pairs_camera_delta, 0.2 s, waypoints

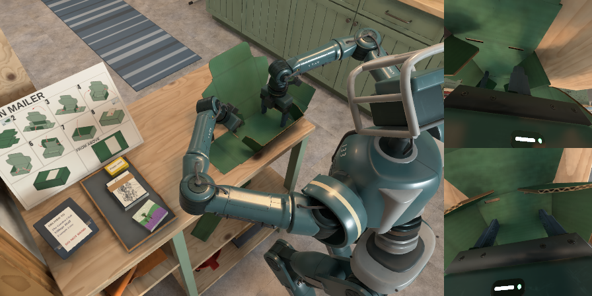R 191 -115 1249, 2 63 77, 67 57 -48, 84. L 56 -88 1193, 46 16 87, -66 -60 46, 0. Base. Camera 1761, -2 -63 -77

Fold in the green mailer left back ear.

R: position x=+0 y=+6 z=+7 rotation rx=+0.1 ry=+0.0 rz=+0.0 | L: position x=+2 y=-1 z=+11 rotation rx=+0.8 ry=+0.5 rz=-0.3 | base forward=+0 left=+0 turn_left=+0.0
